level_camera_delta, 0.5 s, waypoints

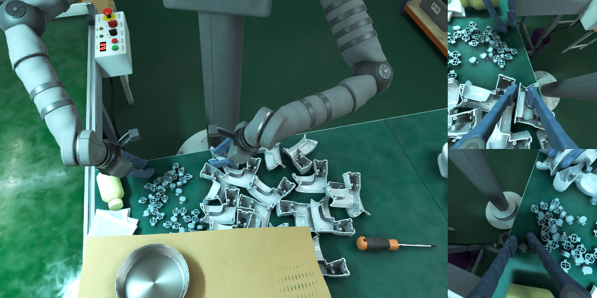R -234 854 526, 39 87 31, 62 0 -78, 23. L -20 822 546, -47 85 25, 25 -14 96, 23. Camera 872, 0 82 57, 100 0 0

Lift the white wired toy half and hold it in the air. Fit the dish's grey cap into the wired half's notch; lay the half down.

R500501500500500500491 L500500500500499500477
